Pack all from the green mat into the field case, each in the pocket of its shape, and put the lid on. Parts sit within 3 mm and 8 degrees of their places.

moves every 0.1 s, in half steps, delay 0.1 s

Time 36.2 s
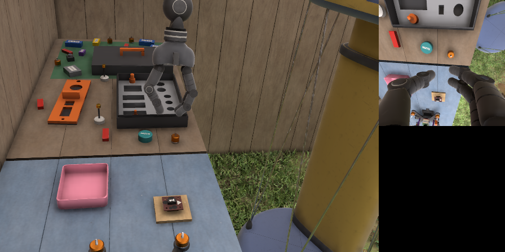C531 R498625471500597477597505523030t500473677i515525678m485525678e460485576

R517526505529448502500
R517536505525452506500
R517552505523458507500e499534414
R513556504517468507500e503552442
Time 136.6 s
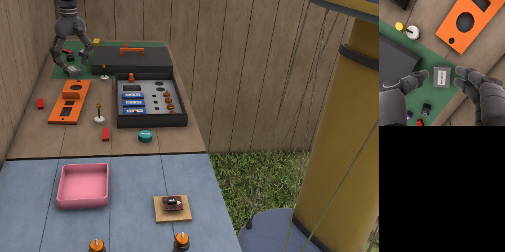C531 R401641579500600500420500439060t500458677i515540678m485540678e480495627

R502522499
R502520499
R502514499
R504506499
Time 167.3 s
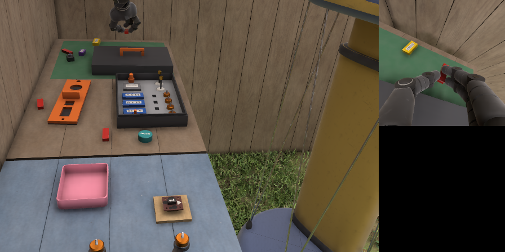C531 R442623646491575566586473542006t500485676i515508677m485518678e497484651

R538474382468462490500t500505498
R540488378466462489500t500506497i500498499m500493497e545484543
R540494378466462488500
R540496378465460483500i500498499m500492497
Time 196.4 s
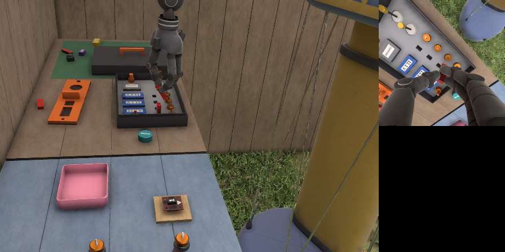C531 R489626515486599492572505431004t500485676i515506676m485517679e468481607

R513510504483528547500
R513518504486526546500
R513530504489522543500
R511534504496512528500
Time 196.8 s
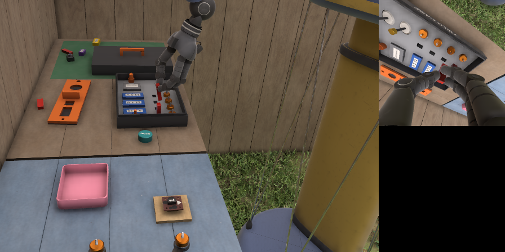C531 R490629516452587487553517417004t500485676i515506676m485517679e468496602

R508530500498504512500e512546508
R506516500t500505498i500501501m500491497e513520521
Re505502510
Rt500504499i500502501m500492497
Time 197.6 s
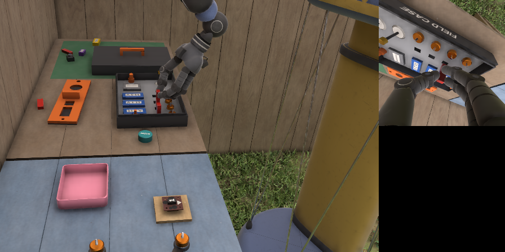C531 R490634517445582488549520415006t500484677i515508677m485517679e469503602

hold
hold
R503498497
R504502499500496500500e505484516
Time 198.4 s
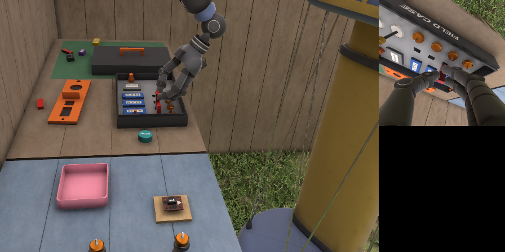C531 R490636517445582486552520417006t500484677i515508677m485517679e471501607

R503504497m500494498e509504519
R504500495i500501501e505500512
Re502496507
R503496497
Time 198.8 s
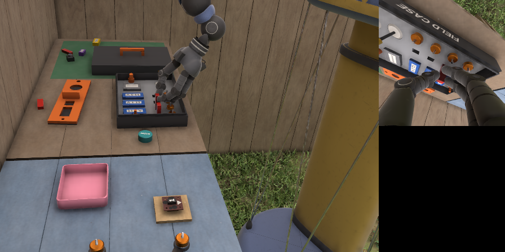C531 R490638517445582485552520417007t500484677i515509677m485517679e472503609

hold
hold
R503500497e502500507
R503504497e507508511
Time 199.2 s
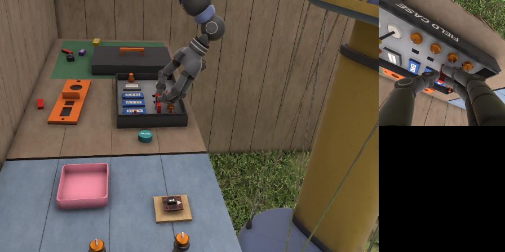C531 R490638517445582485552520417007t500484677i515509677m485517679e472503610

R502506499e508508515
R502506499e508506515
Re505502512
hold
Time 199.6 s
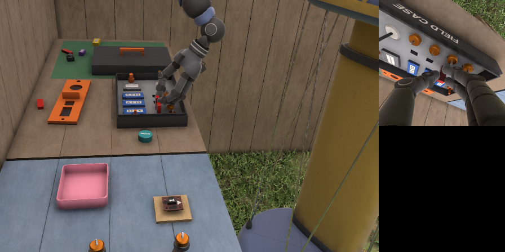C531 R490640517445582485552520417007t500484677i515509677m485517679e474506612

hold
hold
hold
hold
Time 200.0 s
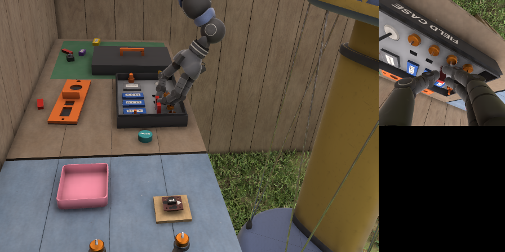C531 R490640517445582485552520417007t500484677i515509677m485517679e474506612

R502496499
R502496501
hold
hold
hold
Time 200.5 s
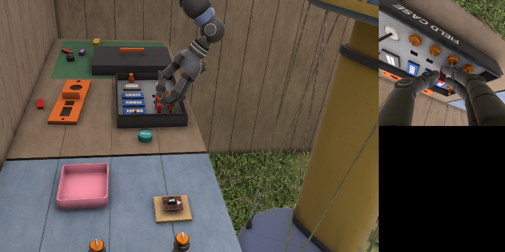C531 R490640517445582485552520417007t500484677i515509677m485517679e474505612

Rt500502499m500496499
Rt500501500m500499500
Rt500499500i500502500m500501500
Rt500497500i500503500m500503500
Rt500496500i500505500m500504500
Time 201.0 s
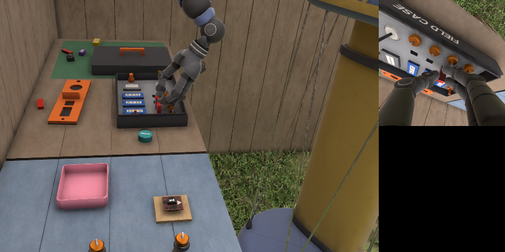C531 R490640517445582485552520417009t500483677i515510677m485518680e474505612

Rt500494499i500509500m500505499
Rt500496499m500502499
Rt500498500i500506501m500500499
hold
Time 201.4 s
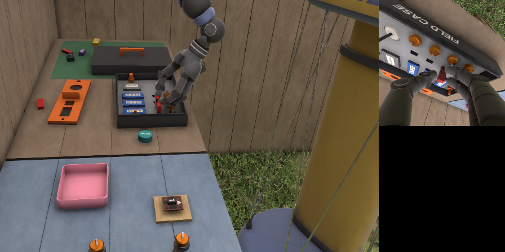C531 R490640517445582485552520417021t500477676i515518677m485522679e474505612

hold
Ri500501500
Rm500499500
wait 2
R503480497t500493500i500508500m500507500e514504529
R499462498t500485500i500516500m500515500e525506549
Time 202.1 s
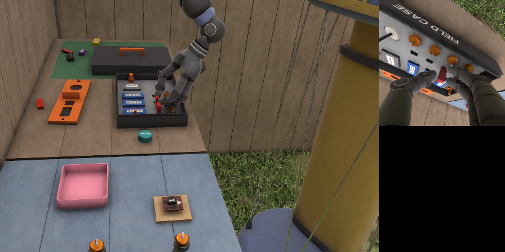C531 R490639517445582485552520417024t500476677i515522678m485522678e475506614

R488442498498502499500t500480500i500521500m500521500e524494551
R470430497496504499500
R432440498494508498500
R398460498492512498500
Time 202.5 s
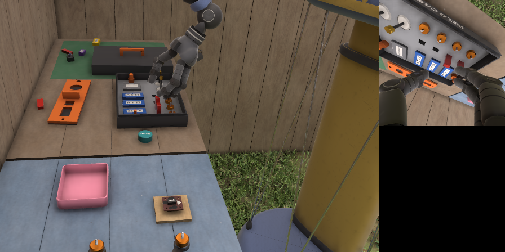C531 R482627517446582484550517415063t500457677i515542678m485542678e479502623

R379478498490514497500e516458545
R375486497489514496500e515466534
R376492495488514498500e511478526
R377496498488514498500e509486519
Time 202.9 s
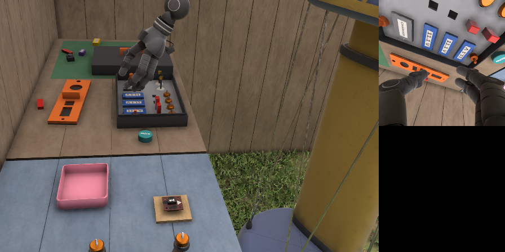C531 R455624517446583483541509409064t500456677i515543678m485543678e481496629

R377496498488512498500e507490512
R377496498488512498500e500490506
R379496500487514500500e497494497
R379498498487514500500e494502492
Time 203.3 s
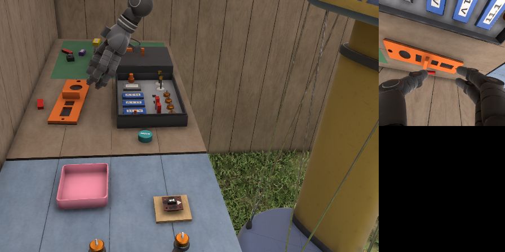C531 R428624517446582481532500405064t500456677i515543678m485543678e481494629

R379502498487514500500e490502486
R381510499487514500500e487512475
R385524500487512502500e483518466
R396542499489512503500
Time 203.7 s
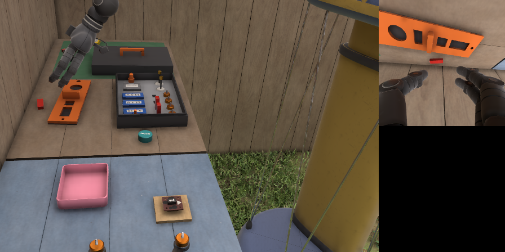C531 R402627517444580479523491403064t500456677i515543678m485543678e478495624

R425558500493508502500
R456564499495506503500
R485554502
R500538500
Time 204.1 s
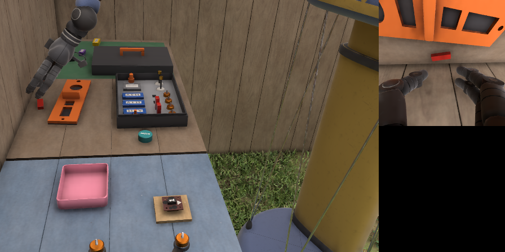C531 R389639517443579478518487403064t500456677i515543678m485543678e475502617

R506518500
hold
hold
hold
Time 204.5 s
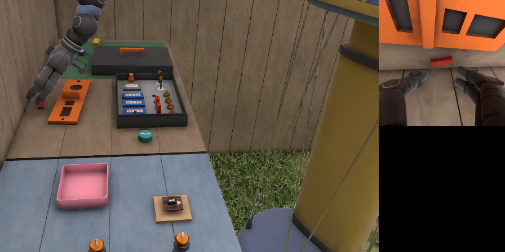C531 R390641517442579478518487403064t500456677i515543678m485543678e475504616

hold
hold
R502510499
R503520497e493512481
R503526497
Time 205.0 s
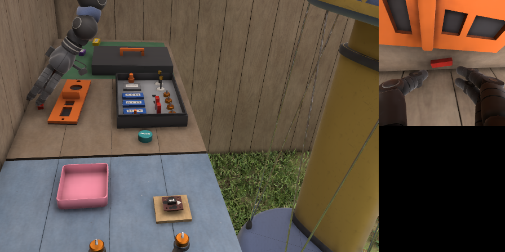C531 R390644517443579479518487403064t500456677i515543678m485543678e475505614

R501522496
R504514501
Rt500499500
hold
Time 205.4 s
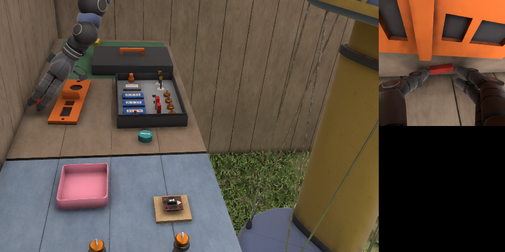C531 R390647516442579479518487403064t500457677i515543678m485543678e474507613

hold
Rt500505500i500492500m500491500
R504502499t500506500i500494500m500493500
Rt500504499i500498499m500498499
Rt500508499i500496499m500497499
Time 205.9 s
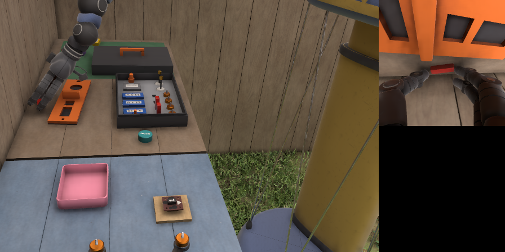C531 R390647517442579479518488402055t500460676i515538678m485537678e474507613

Rt500510499i500494499m500495499
Rt500509499
Rt500507499i500494499m500495499
Rt500507499i500493499m500496499
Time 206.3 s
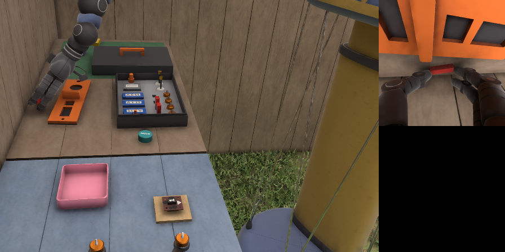C531 R390648516442579479518487402047t500465676i515536677m485532677e474507613

R502500507498498499500
R501498523498494499500m500498500
R499496546498490499500t500506499i500491499m500498500
R496492566500486500500
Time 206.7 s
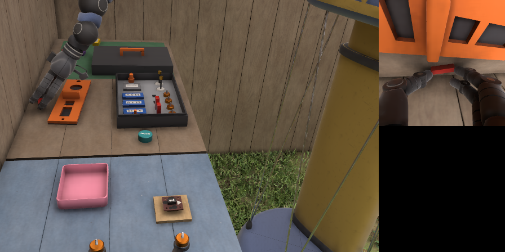C531 R389647521443579476522487403044t500467676i515537678m485529677e476506617

R495492576500484500500i500490498e521482546
R495494578500484500500e522482544
R495496578498482499500e523486542
R495496576498482499500
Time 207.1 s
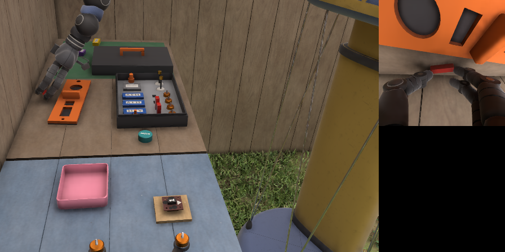C531 R388647537447579470534487407041t500468676i515535678m485529677e481501628

R495496578500482500500
R495498578500484500500
R495498578500484500500
R495496578500484500500t500505499i500490499m500499500
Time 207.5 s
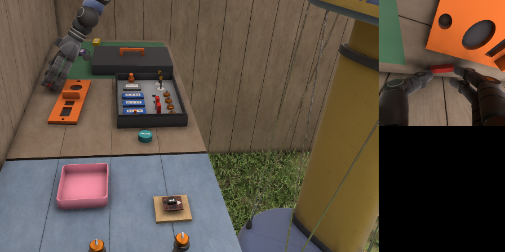C531 R387647553451579463545487412041t500468676i515535678m485528677e487499636

R495496578500482500500e514494521
R495498578500482500500e512494516
R495498572498484499500t500502500i500492499m500501501e509500511
R495498565498486499500i500494499
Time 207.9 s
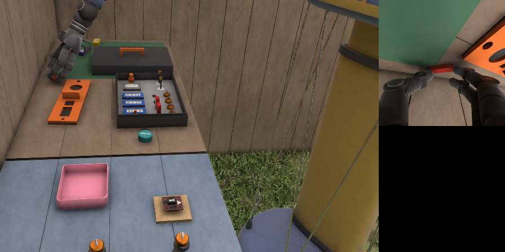C531 R385647570456579457556487418040t500469676i515535678m485528677e490497642

R498500554500488500500
R498500539500492500500
R499502531500494500500t500501500i500495499m500501500
R500502527500494500500
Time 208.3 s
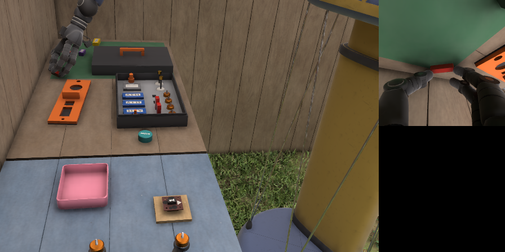C531 R384647579459579454562487423041t500469676i515535678m485529677e492497644

R500504527500494500500t500500501i500495499m500502500
R501504523500496500500i500495499
R501502517500498500500t500501500
R502500507t500503499i500492498m500499500
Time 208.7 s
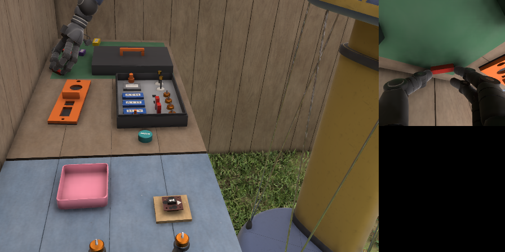C531 R384647584461579452565487425045t500467677i515536679m485531678e493497645

R504500501501500498500t500504499i500491498m500498500
Rt500506499i500490498m500497500
R503500497i500489498
Rt500503499i500495499m500499500
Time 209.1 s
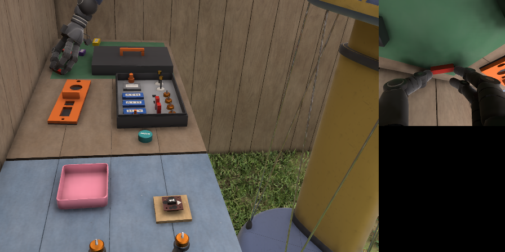C531 R384647585461579452565487425044t500467676i515537678m485528677e493497644

Rt500499500i500499500m500502500
Rt500498500i500502500m500503500
Rt500497500i500503500m500505500
Rt500495500i500504500m500505500
Rt500491500i500507500m500509500
Rt500489501i500505500m500508501
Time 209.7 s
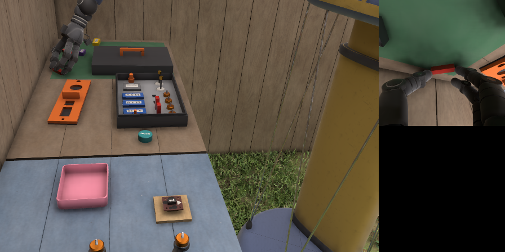C531 R384648584461579452565487425051t500464676i515541679m485535678e493497644

Rt500489501i500501500
Rt500491501i500498500m500503500
Rt500492501
Rt500493501
Rt500493501
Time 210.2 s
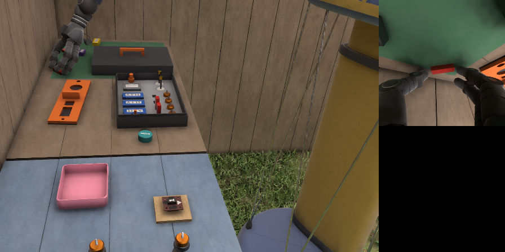C531 R384647584461579453565487425062t500457676i515542679m485541678e493497644

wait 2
R502486499498504499500t500506500i500491499m500492500
R505470497498510499500t500511500i500487499m500488500
R506462495496528501500t500512500i500488500m500488500
R511464493491544501500t500512500i500488500m500489500
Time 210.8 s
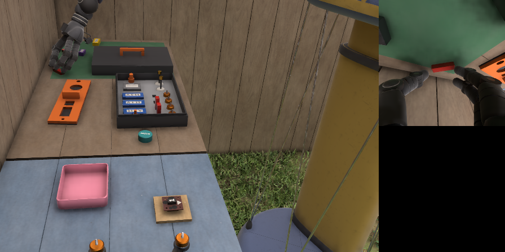C531 R384644585458579454561486422047t500463677i515533678m485533678e496495648

R513474491491552503500t500510500i500495500m500495500e516496517
R511484491490554505500t500505500i500495500m500495500e506502506
R509490490491554508500t500501500i500499500m500499500e499508498
R511496491491554508500t500503499i500496499m500496499
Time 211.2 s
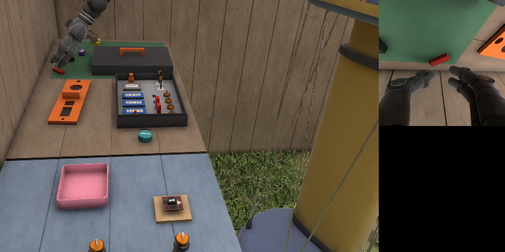C531 R386640584441574468527481406029t500473677i515525678m485525678e499494652

R511496491491554508500t500501500i500499500m500501500
R511496491493554508500t500503499i500498499m500498499
R511496491495554509500t500505498i500496499m500496499
R509498490497554510500t500507498i500495499m500494499
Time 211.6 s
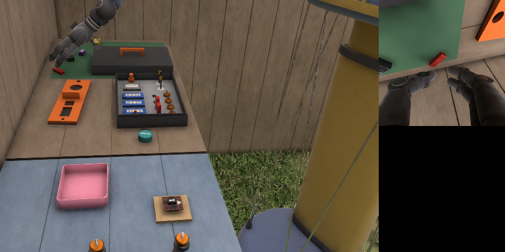C531 R387639582429570490490476404025t500475676i515523677m485523677e497497649

R509500492499554510500i500496499
R509500490499554510500t500496502i500503501m500503501e462532446
R507498490499554510500e459538437
R505496489501554511500
